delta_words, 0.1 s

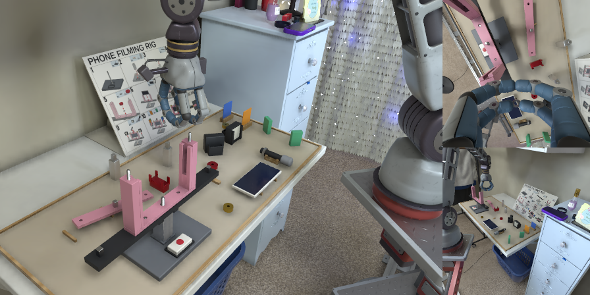R -58 369 691, 0 100 0, -59 0 81, 0, tips 19 -8 130, 18 6 130, -18 12 131, -18 -13 130. Base. Camera 1429, 4 52 85, 100 -7 0

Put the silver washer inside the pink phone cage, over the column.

R left 2 up 13 near 25 ccw 22t500501500i500499499m500497499r500503498 B500500500
